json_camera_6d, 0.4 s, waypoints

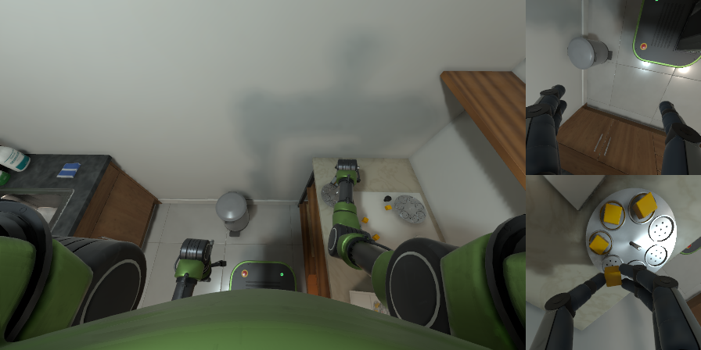R 396 38 1018, -3 52 86, -65 64 -41, 17, tips 0 -18 145, 12 16 147, -12 17 146. L -228 361 794, -8 23 97, 4 97 -23, 126, tips 0 75 145, 12 -74 147, -12 -74 147. Base. Camera 1791, 0 -50 -87
{"right": {"position": [0.396, 0.038, 1.018], "rotation": [0.759, 0.569, -0.317, -0.651, 0.640, -0.409], "gripper": 0.017, "thumb": [0.000, -0.018, 0.145], "index": [0.012, 0.016, 0.147], "middle": [-0.012, 0.017, 0.146]}, "left": {"position": [-0.228, 0.361, 0.794], "rotation": [0.996, -0.020, 0.091, 0.041, 0.972, -0.232], "gripper": 0.126, "thumb": [0.000, 0.075, 0.145], "index": [0.012, -0.074, 0.147], "middle": [-0.012, -0.074, 0.147]}, "base": [0.000, 0.000, 0.000]}

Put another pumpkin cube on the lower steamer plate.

{"right": {"position": [0.395, 0.046, 1.035], "rotation": [0.759, 0.553, -0.345, -0.651, 0.627, -0.428], "gripper": 0.002, "thumb": [0.000, -0.007, 0.141], "index": [0.012, 0.006, 0.144], "middle": [-0.012, 0.010, 0.144]}, "left": {"position": [-0.228, 0.361, 0.794], "rotation": [0.996, -0.020, 0.091, 0.041, 0.972, -0.232], "gripper": 0.126, "thumb": [0.000, 0.075, 0.145], "index": [0.012, -0.074, 0.147], "middle": [-0.012, -0.074, 0.147]}, "base": [0.000, 0.000, 0.000]}
